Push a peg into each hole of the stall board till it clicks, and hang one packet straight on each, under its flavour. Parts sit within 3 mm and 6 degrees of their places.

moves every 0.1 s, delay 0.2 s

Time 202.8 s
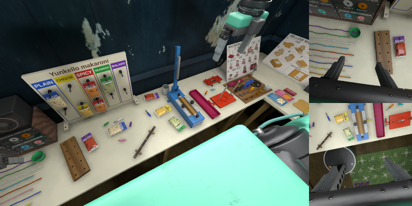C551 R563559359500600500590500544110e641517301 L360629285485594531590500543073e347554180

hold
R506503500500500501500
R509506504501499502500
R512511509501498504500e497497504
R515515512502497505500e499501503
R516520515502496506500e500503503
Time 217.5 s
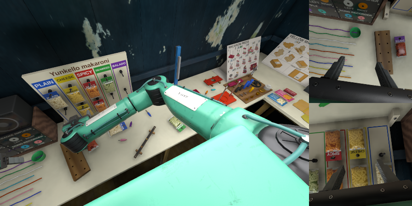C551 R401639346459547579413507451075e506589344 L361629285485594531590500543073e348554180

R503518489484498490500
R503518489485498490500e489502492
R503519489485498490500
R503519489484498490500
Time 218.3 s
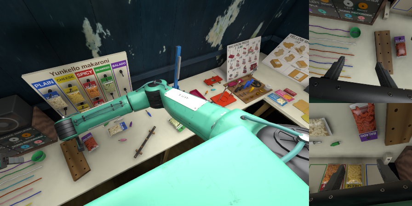C551 R402654337476586545420509441075e505592343 L361629285485594531590500543073e348554180

R503521488484497491500
R504522487484497491500
R504523488484497491500
R504522489486498492500
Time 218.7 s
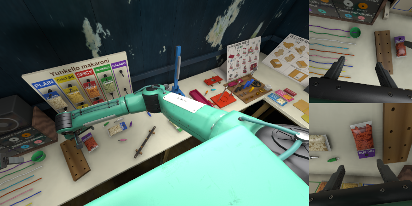C551 R403662333486596526423506437075e503595339 L361629285485594531590500543073e348554180

R504518490488498494500
R504513492491498495500
R503508495494499497500
hold
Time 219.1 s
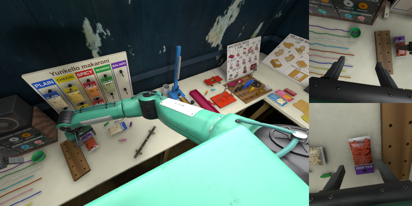C551 R404672329498600503426501433075e500600334 L361629285485594531590500543073e348554180

R502501499
R502500499
hold
R502501499500500500497
R502503499
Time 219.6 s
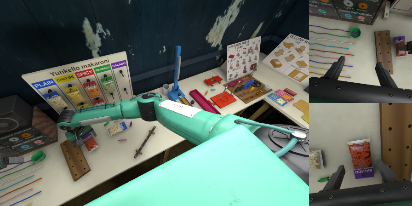C551 R404673328500600500426500433075e499601332 L361629285485594531590500543073e348554180

R501507498500500500497
R501513498500501500500
R501517498500501500497
R502517498
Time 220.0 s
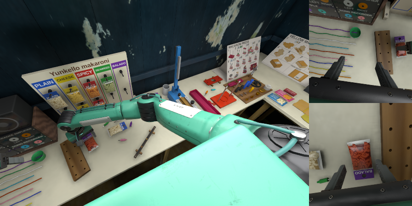C551 R404675328500600500426500433069e498601332 L361629285485594531590500543073e348554180

R502515499501501501497
R502512499
R502507499500500500500
R502503499
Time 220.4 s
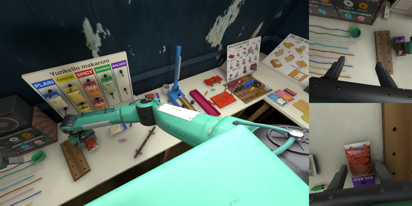C551 R403681327500600500425500433063e497604329 L361629285485594531590500543073e348554180

hold
hold
R502499499500500500497
R502499500500500500496
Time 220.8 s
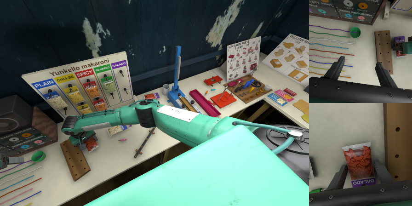C551 R403684327500600500425500434063e497605328 L361629285485594531590500543073e348554180

hold
R502500499500500501497
hold
hold
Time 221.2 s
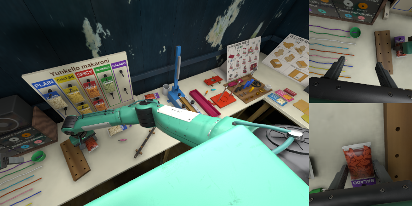C551 R403684327500600500425500434059e497605328 L361629285485594531590500543073e348554180

R502500499500500500497
hold
hold
R502500499501500500497
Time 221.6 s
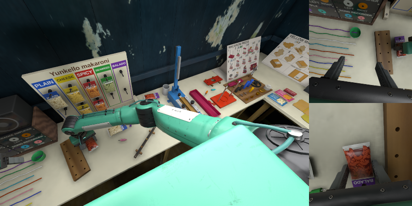C551 R403684327499600500425499434054e497605328 L361629285485594531590500543073e348554180

hold
R502500499500500500500
hold
R502499500500500500497
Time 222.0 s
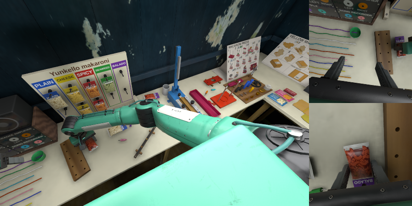C551 R403684327500600500425500434051e497605328 L361629285485594531590500543073e348554180

R502496500500500500509
R502492499500500500497
R502485499
R504478501502500501500
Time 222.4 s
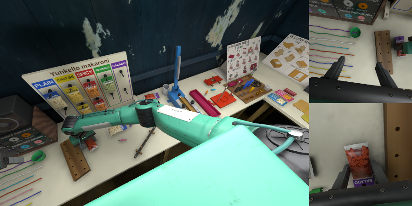C551 R403683327500600500425500434050e497605328 L361629285485594531590500543073e348554180

R507473505504501502500e499486508
R511470509507501504500
R516469514511502506500
R521470517514503508500
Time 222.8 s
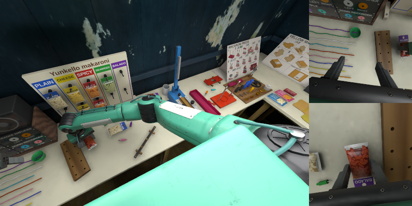C551 R404675328498600503425501434048e500601333 L361629285485594531590500543073e348554180

R524473519516503509500
R524475521516503509500
R524477521516503509500
R524478521517503509500
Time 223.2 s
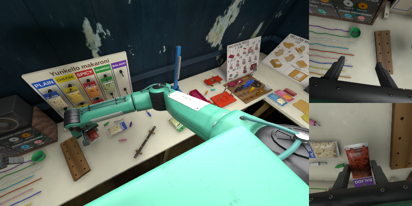C551 R412662335488597522422505437048e511596344 L361629285485594531590500543073e348554180

R525480520517503510500
R525482521517502510500
R525483522517502510500
R525483522516502510500
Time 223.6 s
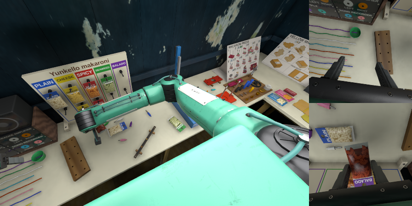C551 R421653344477586545419508442048e523592352 L361629285485594531590500543073e348554180

R525483522516502510500
R524483523517502511500
R524484524517502511500
R525484525516502511500
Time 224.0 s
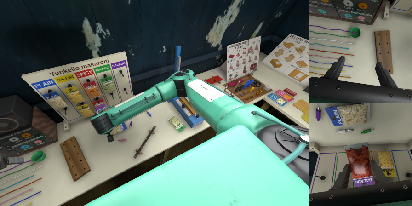C551 R431645353467569564416509447048e535589356 L361629285485594531590500543073e348554180

R526483525516502511500
R526483526516502511500
R526482527516501512500
R526480529516501512500
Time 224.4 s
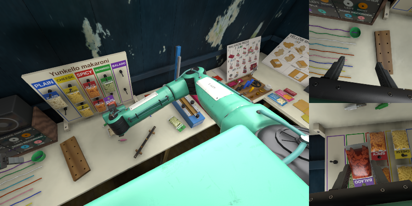C551 R441638364459546579413507451048e547588359 L361629285485594531590500543073e348554180

R526479530516501511500
R524478531516501511500
R519481529513500509500e511493502
R514485525510500507500
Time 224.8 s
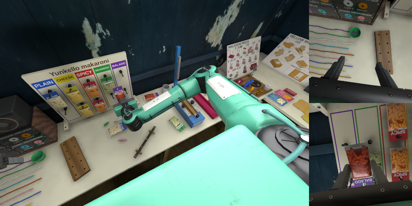C551 R451630376455519587411503454048e560587359 L361629285485594531590500543073e348554180

R508489519507500505500
R504495511
R502498505501500501500
hold
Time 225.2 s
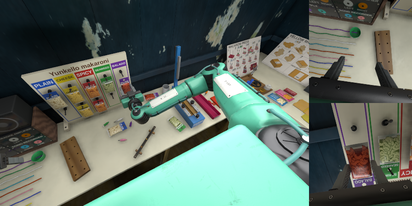C551 R457623387454501589411500454048e567584360 L361629285485594531590500543073e348554180

hold
hold
R500501502
R498501505
R497501509500500501500
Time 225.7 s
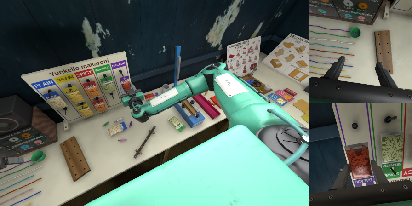C551 R457622388454500589411500454048e567584360 L361629285485594531590500543073e348554180

R496500511
R495500512
R495500511
R495501510
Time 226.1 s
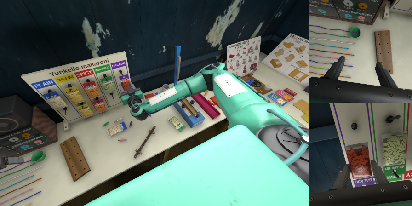C551 R456622391455500589411499455048e566584360 L361629285485594531590500543073e348554180

R496502509
R498503507
R499503505
hold
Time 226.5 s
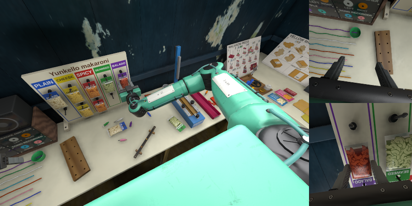C551 R453623397455500589411499455048e564584360 L361629285485594531590500543073e348554180

hold
hold
R502500500500500500524
hold
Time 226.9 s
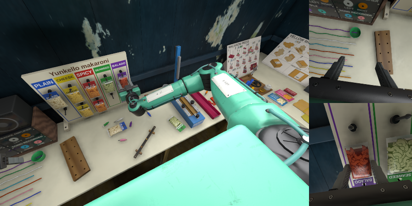C551 R452623398454500589411499454048e564584360 L361629285485594531590500543073e348554180

hold
hold
R503500497
R504500494e489500501
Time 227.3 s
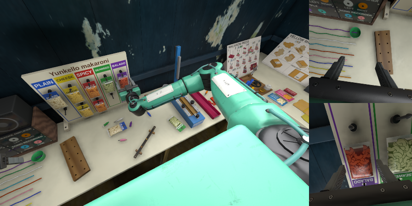C551 R452623398454500589411499454072e564584360 L361629285485594531590500543073e348554180

R507501488499500500500e491501500
R511502480498500501500e496503499
R513504474496499502500
R512506472494498504500
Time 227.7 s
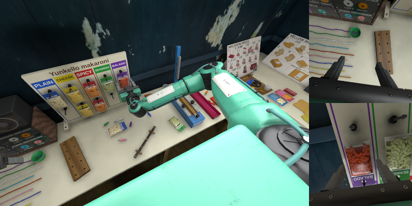C551 R454623395454501589411499454072e564584360 L361629285485594531590500543073e348554180

R508509476490497506500
R503512482486496507500
R499513486484496508500
R499514488483496508500
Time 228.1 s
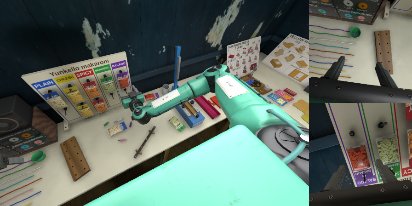C551 R457626384451508587413488452072e569586359 L361629285485594531590500543073e348554180

R499514489482497508503
R498514490482497508500e497502500
R498514489482498508500
R498513490481498507500
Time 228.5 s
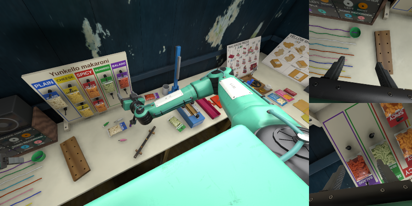C551 R456631380445523580418466454075e573588357 L361629285485594531590500543073e348554180

R498513490481499507500
R498513491481500507500
R498513491481500506500
R498512491481500505500
